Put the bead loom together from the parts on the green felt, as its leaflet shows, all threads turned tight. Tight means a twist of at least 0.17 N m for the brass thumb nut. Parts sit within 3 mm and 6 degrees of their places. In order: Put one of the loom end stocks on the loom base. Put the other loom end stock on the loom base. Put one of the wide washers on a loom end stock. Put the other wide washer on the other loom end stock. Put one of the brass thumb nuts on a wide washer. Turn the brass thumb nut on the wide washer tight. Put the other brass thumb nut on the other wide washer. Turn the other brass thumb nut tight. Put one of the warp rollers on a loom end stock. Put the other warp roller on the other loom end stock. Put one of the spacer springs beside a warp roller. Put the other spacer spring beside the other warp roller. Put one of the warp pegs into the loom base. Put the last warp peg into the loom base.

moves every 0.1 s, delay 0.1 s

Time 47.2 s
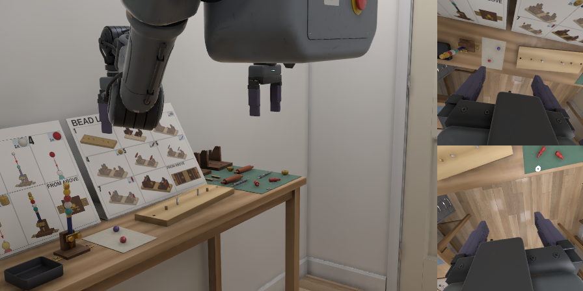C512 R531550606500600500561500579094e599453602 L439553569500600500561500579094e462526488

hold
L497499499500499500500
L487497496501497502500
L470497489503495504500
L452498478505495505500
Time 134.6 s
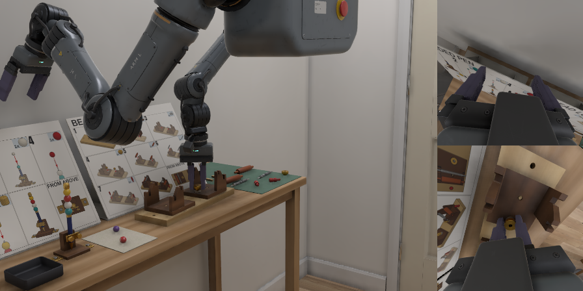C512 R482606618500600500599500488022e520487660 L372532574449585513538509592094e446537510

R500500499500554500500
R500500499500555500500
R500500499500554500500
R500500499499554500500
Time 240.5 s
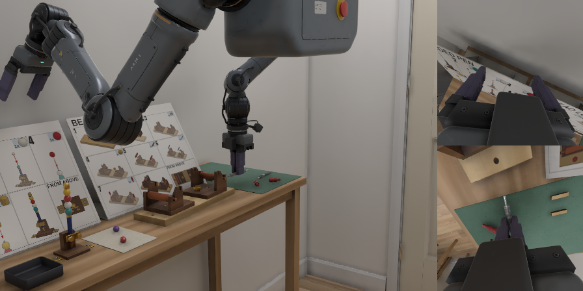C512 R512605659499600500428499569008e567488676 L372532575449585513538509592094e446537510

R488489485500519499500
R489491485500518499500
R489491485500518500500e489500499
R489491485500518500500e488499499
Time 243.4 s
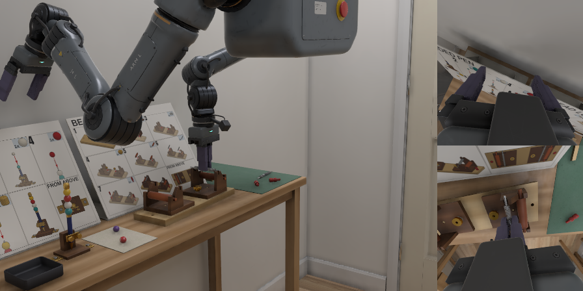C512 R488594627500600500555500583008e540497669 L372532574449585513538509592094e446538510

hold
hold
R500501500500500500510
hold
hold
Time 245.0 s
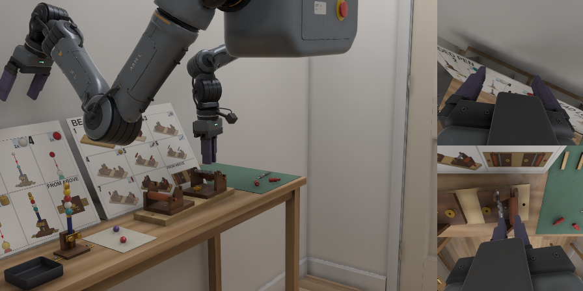C512 R492590632500600500542500591018e546492672 L372532575449585513538509592094e446538510

R519503522500482500500
R519504522500482500500
R519505522500482500500e522491505
R519504523500482500500
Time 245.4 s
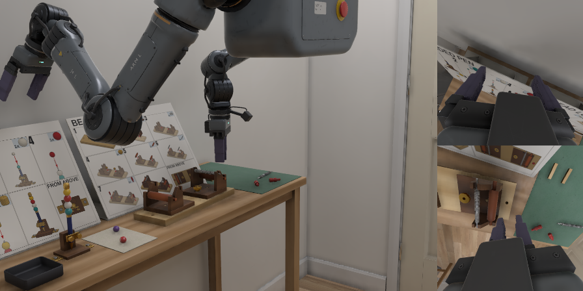C512 R501591642500600500516500599023e558489675 L372532574449585513538509592094e446538510

R519504523500482500500
R520504522500482500500
R520504522500483500500
R519504523500483500500
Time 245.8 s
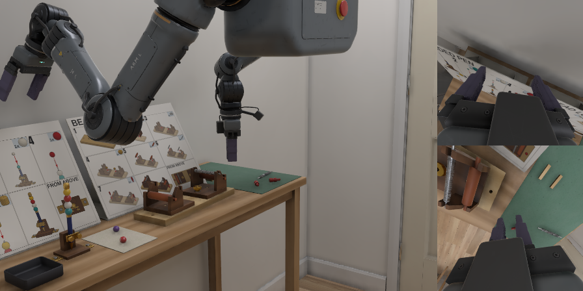C512 R509593652500600500488500599023e568486677 L372532575449585513538509592094e446537510

R519504523500482500500
R519504522501482500500
R519504522501482500500
R519504522500482500500
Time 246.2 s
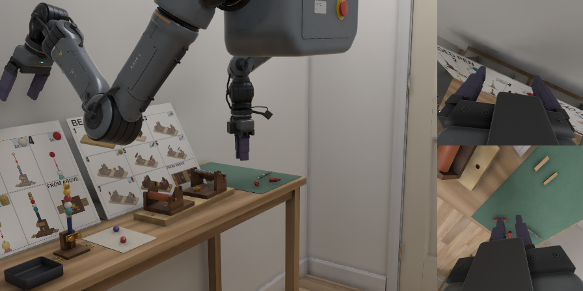C512 R518595662500600500462500592023e577484677 L372532575449585513538509592094e446537510

R519504523500482500500e516493499
R519504523500482500500e514493499
R519504522500482500500e515496498
R519505522500482500500e514496498
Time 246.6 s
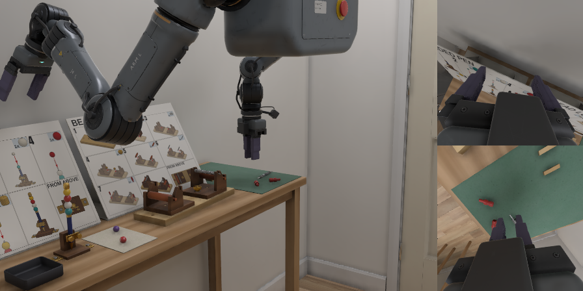C512 R526596672500600500438500578023e584481676 L372532575449585513538509592094e446537510

R520508522500482500500
R518511521500483500500
R514516516500487500500
R508518510500492500500
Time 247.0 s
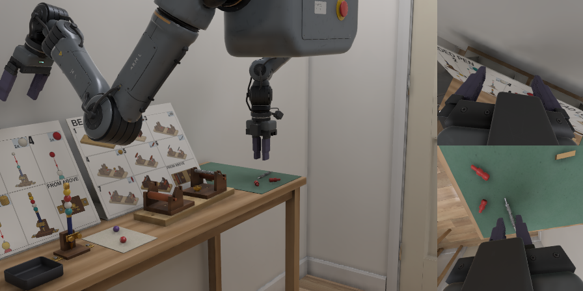C512 R535600681500600500419500559023e589480675 L372532575449585513538509592094e446537510

R503512504
hold
hold
hold
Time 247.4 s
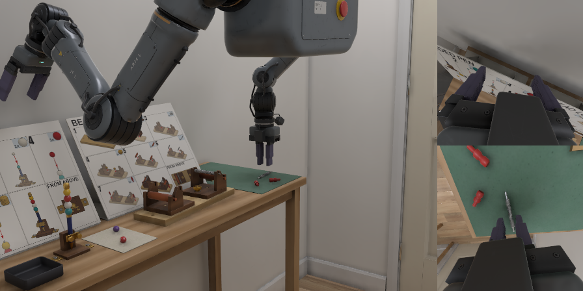C512 R537605684500600500415500553023e588482675 L372532575449585513538509592094e446537510

R500510500
R500521500501500501500
R499524500
R500520500
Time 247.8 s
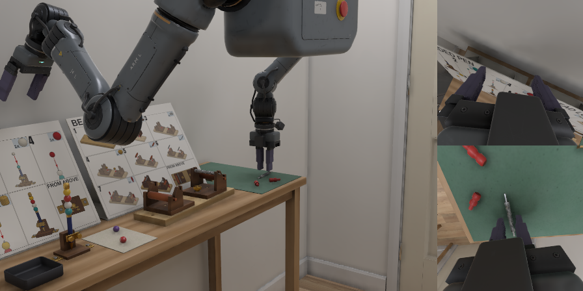C512 R537611684500600500415499553023e586484675 L372532574449585513538509592094e446537510

R500511500
hold
hold
R499500500500500500476
R499500500
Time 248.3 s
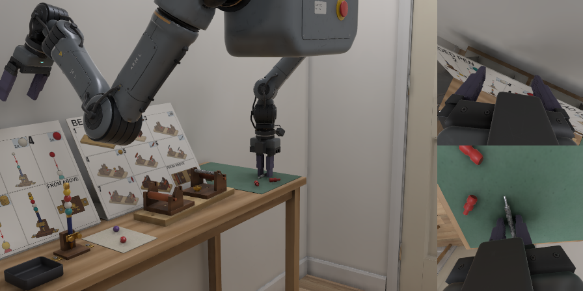C512 R537615684499600500415499553023e584487675 L372532575449585513538509592094e446537510

hold
hold
hold
hold
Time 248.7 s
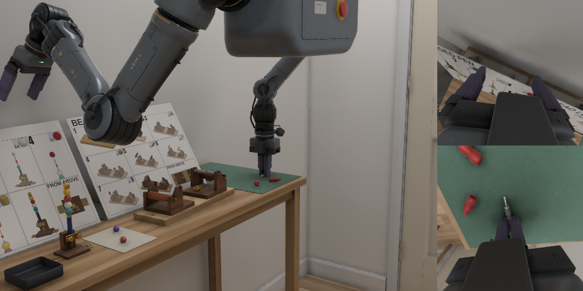C512 R537615684499600500415499553009e584487675 L372532575449585513538509592094e446537510

hold
hold
R499486499
R497472496500499500500
R493463490500495500500e511482501
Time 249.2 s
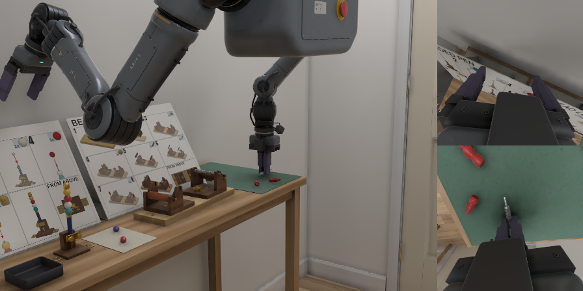C512 R536611684499600501415499553008e585486675 L372532574449585513538509592094e446537510

R487459483500492499500e508482501
R482459478500490499500e503483502
R480461474499488500500
R478464470499486499500
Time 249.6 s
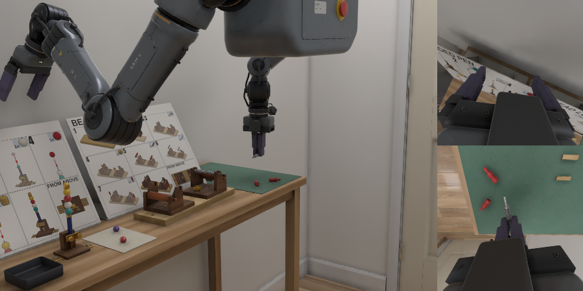C512 R530593676499600501409499541008e589478676 L372532574449585513538509592094e446537510

R475467467500485499500
R472474464500483500500
R471481462500482500500
R470489461500482499500
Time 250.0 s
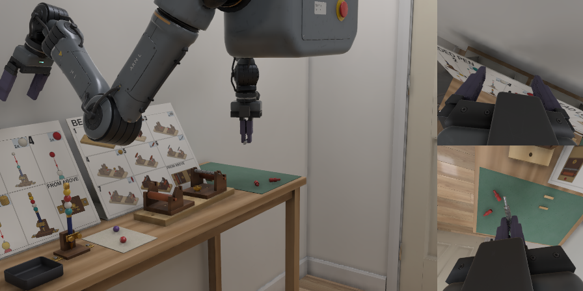C512 R519580661499600501402499518008e583475677 L372532575449585513538509592094e446538510

R469495461499482499500e453499502
R469498461499482500500e453501499
R470500461500482500500e452504496
R471501460500482500500e451503493
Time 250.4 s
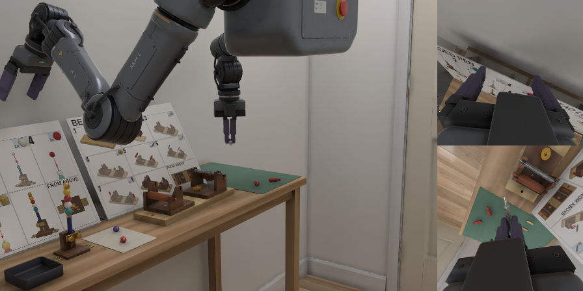C512 R505578644500600501400500490008e564475678 L372532575449585513538509592094e446537510

R470500461499482500500
R470500462499483500500
R470500461500483500500
R470500461500482501500
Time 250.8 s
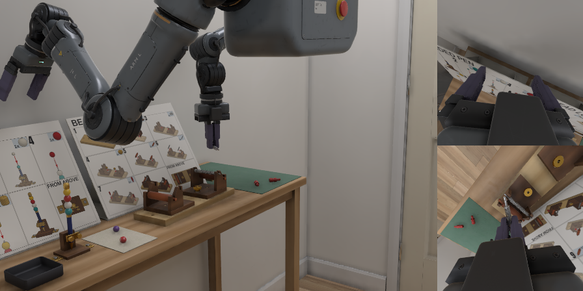C512 R492578627500600500407500464008e542477673 L372532575449585513538509592094e446537510

R470500461500482501500
R470502462500482500500e455502472
R469503461500482500500e457501470
R470505461500482500500e461504468
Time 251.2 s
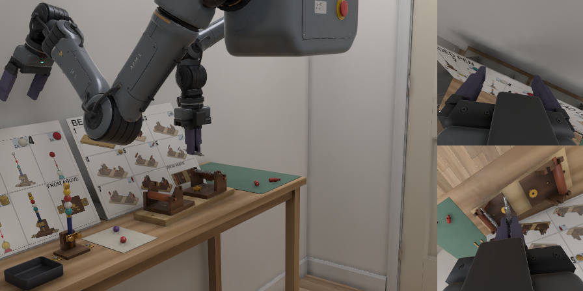C512 R478578609500600500421500439008e522479663 L372532575449585513538509592094e446537510

R471508461500482500500e464506466
R472513463499483500500e468508465
R475517468500485500500
R483521479500490501500
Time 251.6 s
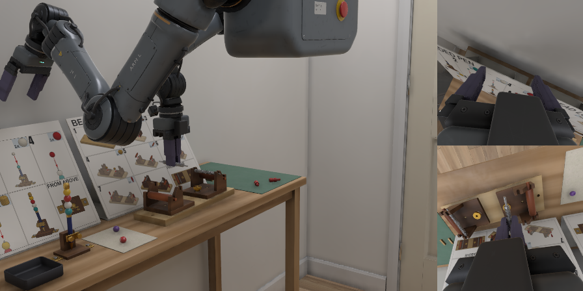C512 R464584591501600500441501419008e502482644 L372532574449585513538509592094e446538510

R492521489500495501500
R498513497
hold
R500500501
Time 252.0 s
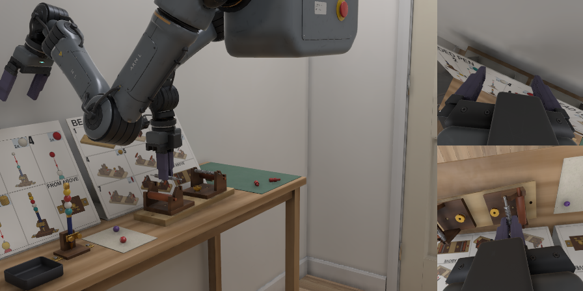C512 R462590588500600500445500416008e500486640 L372532575449585513538509592094e446538510

hold
R500501500
R501506500
R501510499
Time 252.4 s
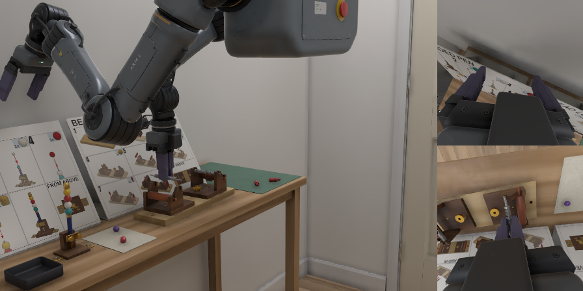C512 R462591588500600500445500416008e501486640 L372532575449585513538509592094e446538510

R501511499
R500510500
R500509500
R500508500
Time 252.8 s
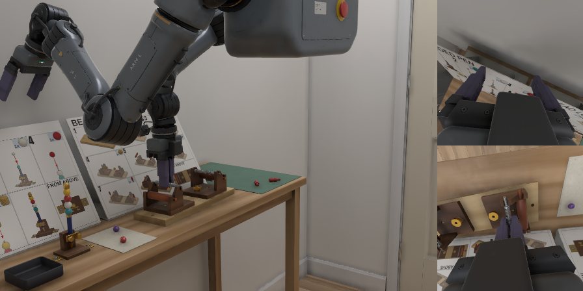C512 R463595588500600500445500416008e501489639 L372532575449585513538509592094e446538510

hold
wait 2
R500500500500500500510
hold
hold
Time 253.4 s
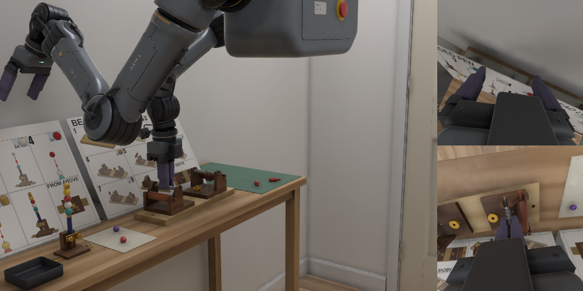C512 R463597588500600500445500416008e501490639 L372532575449585513538509592094e446538510

hold
hold
hold
R502487503500499500500
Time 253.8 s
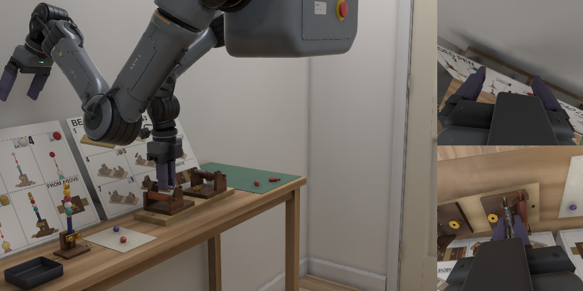C512 R463597588500600500445500416018e501490639 L372532575449585513538509592094e446538510

R506474507500498499509
R516471519500495499500
R527476529500491498500
R534483536500489496500e523479531
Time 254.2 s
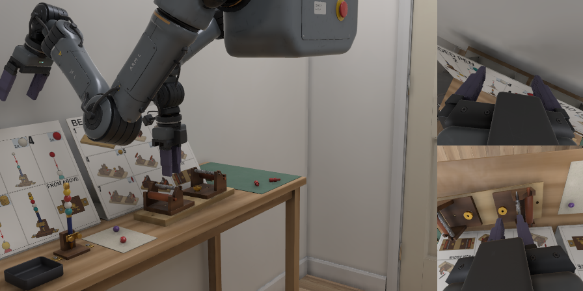C512 R468587594501600500450500413027e503484645 L372532574449585513538509592094e446538510

R537490539501488494500
R538495540501488492500
R539498540501488490500
R539499541501488489500
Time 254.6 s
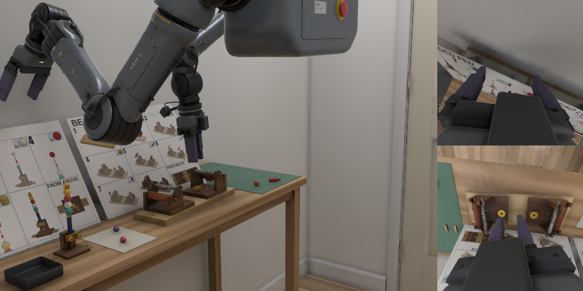C512 R484583611510599502467506406027e514477658 L372532575449585513538509592094e446537510

R538499540500488489500
R539499541499489488500e519489514
R539499541499489488500
R538500541499488489500
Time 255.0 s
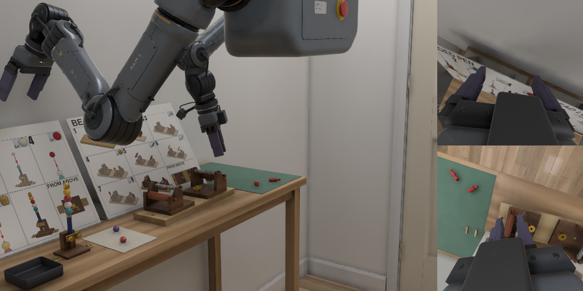C512 R501582629526596505486509401027e524472665 L372532575449585513538509592094e446537510

R539502540499488488500
R539505540499489487500
R538510539498490486500
R536517537498490485500
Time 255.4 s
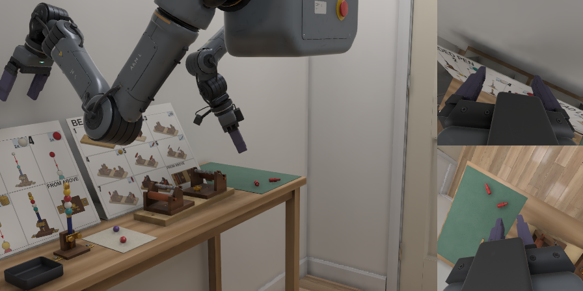C512 R519584647542590509505507400027e532471670 L372532575449585513538509592094e446537510

R534523535498491485500e492515495
R530528530499493487500
R526530524499494489500
R520529515499496493500
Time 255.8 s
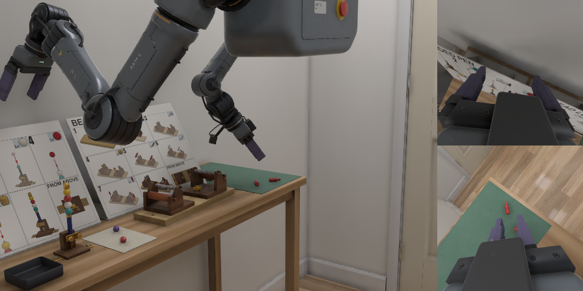C512 R535596662561578513519501402027e529481668 L372532575449585513538509592094e446537510

R513524508500498497500
R506513504
R502504501
hold
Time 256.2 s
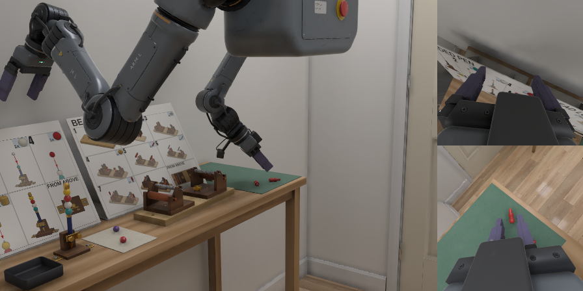C512 R538603665563577513521500402027e529486666 L372532574449585513538509592094e446537510

R500500500500500500500
hold
R500501500
R502507500
R505513500
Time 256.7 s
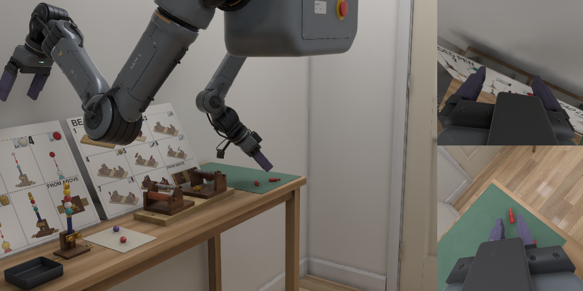C512 R538603665563577513521500402027e529486666 L372532575449585513538509592094e446537510

R506516500e503515498
R505516501e507517499
R505514501e506515499
R505512501
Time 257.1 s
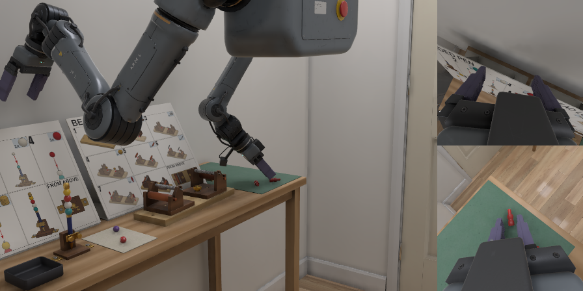C512 R541610665563576513521500402027e530492665 L372532574449585513538509592094e446538510

R503507500
hold
hold
R499500501500500500472
hold
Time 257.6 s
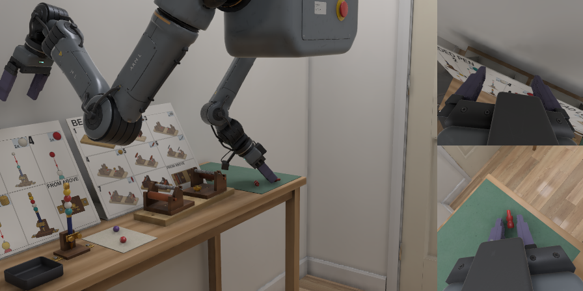C512 R542613665563577513521500402027e531495665 L372532575449585513538509592094e446538510

R500500500
hold
hold
hold
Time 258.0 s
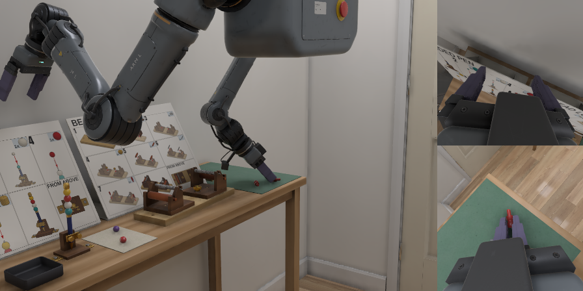C512 R542613665563577513521500402013e531495665 L372532575449585513538509592094e446538510

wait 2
R498488498498500502500
R495478496496500505500
R490480495493499509500e523478517
R485487492490497512500e532485517
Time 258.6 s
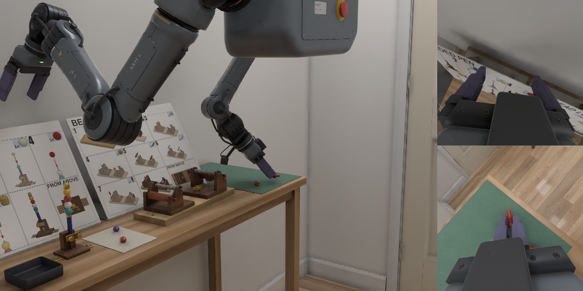C512 R541608664560579511521498402012e534490668 L372532574449585513538509592094e446538510

R483492490489497513500e536491515
R483496490489497514500e536495512
R483498490490496515500e535499509
R483498490490496515500e536501507
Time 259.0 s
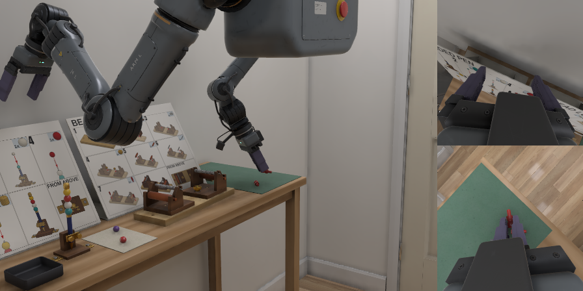C512 R534604660543590501527488404012e549485674 L372532575449585513538509592094e446538510

R483498490490497515500
R483498490490497515500
R482497490491496516500
R482497490491496516500
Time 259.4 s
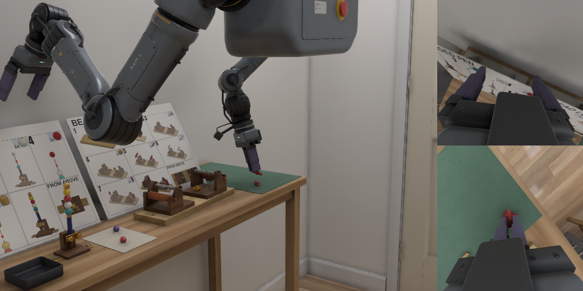C512 R526603656522597488536481409012e562484677 L372532575449585513538509592094e446537510

R483497490491496516500
R482496490492496516500
R483496490492497516500
R483496490492497516500
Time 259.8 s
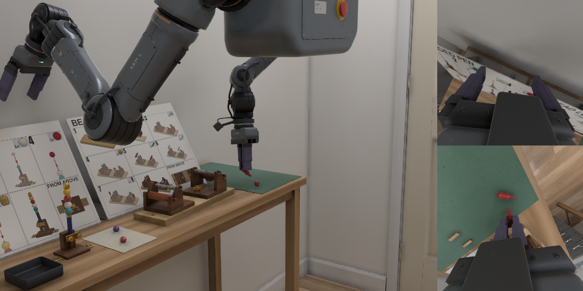C512 R518601652499597477547480414012e573484677 L372532575449585513538509592094e446537510

R483496491492496517500
R483495491493496517500
R483495491493497517500
R483495490493497517500
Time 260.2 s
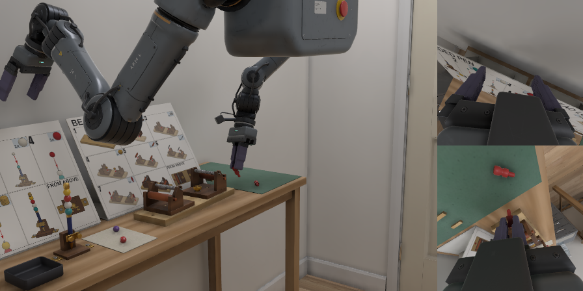C512 R510599648477591465556483419012e581484676 L372532575449585513538509592094e446537510

R483496491494497517500
R483497491494497517500
R484499491494498517500
R485501491494498516500
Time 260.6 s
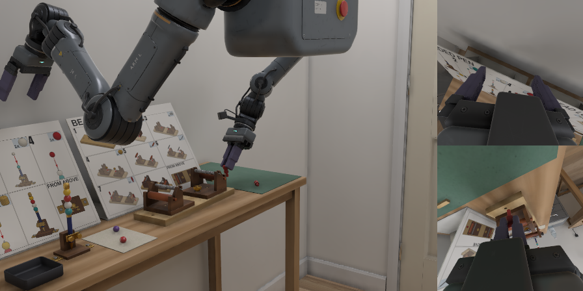C512 R503597643457579456563491423012e585487675 L372532575449585513538509592094e446537510

R488507493496498513500
R491511495497499510500
R495508497
R499503499500500502500
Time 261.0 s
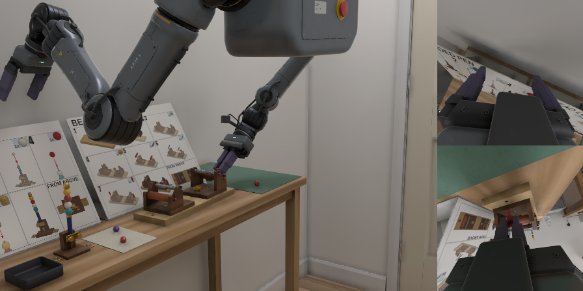C512 R497600640443565449566500425012e584494673 L372532574449585513538509592094e446537510

hold
hold
R500506499499500499500
R500512500
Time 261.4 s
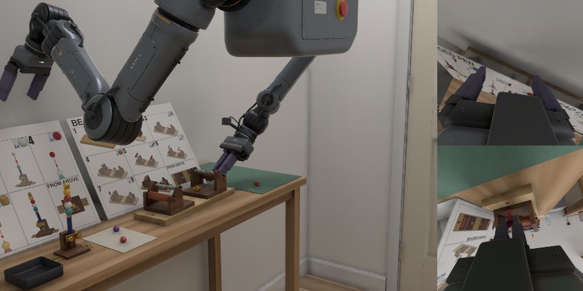C512 R497601640443564449567501425012e584494673 L372532575449585513538509592094e446537510

R499513500499500499500
R500511500
R500510500e492504500
R501509500
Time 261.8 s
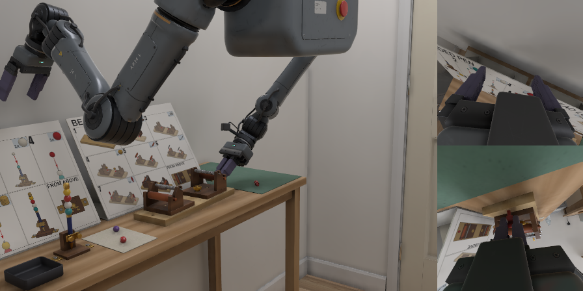C512 R496606640443564448566499425012e580498673 L372532575449585513538509592094e446537510

R501505500
R500502500
hold
hold
